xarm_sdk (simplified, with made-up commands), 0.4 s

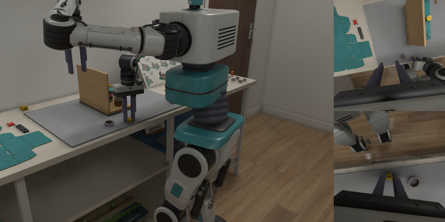R 323 95 824, 0 0 -100, 46 89 1, 25. L 441 260 1067, 0 0 -100, -26 -97 0, 44. Base. Camera -456 1039 1359, 49 -79 -38, -85 -53 2
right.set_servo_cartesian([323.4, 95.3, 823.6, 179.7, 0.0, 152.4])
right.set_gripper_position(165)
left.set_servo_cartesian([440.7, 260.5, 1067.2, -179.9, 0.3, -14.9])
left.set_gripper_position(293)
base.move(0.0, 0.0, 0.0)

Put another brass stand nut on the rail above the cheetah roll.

right.set_servo_cartesian([323.4, 94.7, 833.1, 179.7, 0.0, 152.4])
right.set_gripper_position(0)
left.set_servo_cartesian([440.8, 260.4, 1067.1, -179.9, 0.3, -14.9])
base.move(-0.2, 0.0, 0.0)
